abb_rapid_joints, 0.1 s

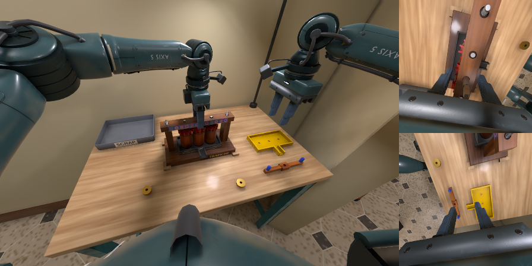R joints 113 56 -95 102 -74 101 -53, 438 -272 201, -1 0 -100, 98 18 -1, 41. L joints 111 3 -107 67 -65 84 -19, 506 -26 152, 0 0 -100, -98 -18 0, 58. Torso joints 263. Base. Head -4 42. Camera 113 -5 438, 74 -5 -67, -7 -100 0
T_ROB_R: MoveAbsJ [112.7,56.0,-95.3,102.4,-74.4,100.7,-53.2], vmax, fine, tool0;
T_ROB_R: g_MoveTo 40.9;
T_ROB_L: MoveAbsJ [110.5,2.7,-106.8,67.4,-64.7,84.3,-19.3], vmax, fine, tool0;
T_ROB_L: g_MoveTo 57.9;
Set_torso [262.9];
Set_base [0.0,0.0,0.0];
Set_head [-3.8,41.8];

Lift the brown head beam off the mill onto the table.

T_ROB_L: MoveAbsJ [110.3,2.8,-107.0,67.6,-64.8,84.0,-19.2], vmax, fine, tool0;
Set_base [0.0,-0.1,0.0];
